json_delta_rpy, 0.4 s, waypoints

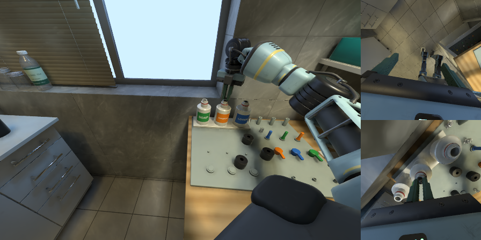R 560 -540 179, 0 0 -100, -93 -38 0, 10. L 363 236 351, 0 0 -100, 0 -100 0, 110. Base. Head -33 36. Camera 209 -48 455, 68 -44 -59, -54 -84 0

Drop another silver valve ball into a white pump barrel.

{"right": {"position": {"x": 0.0, "y": 0.0, "z": -7.0}, "rotation": {"roll": 0.0, "pitch": -0.1, "yaw": 0.0}, "grip": 0.19}, "left": {"position": {"x": -0.1, "y": 0.2, "z": 0.0}}, "base": {"forward": -0.3, "left": 0.0, "turn_left": 0.0}}
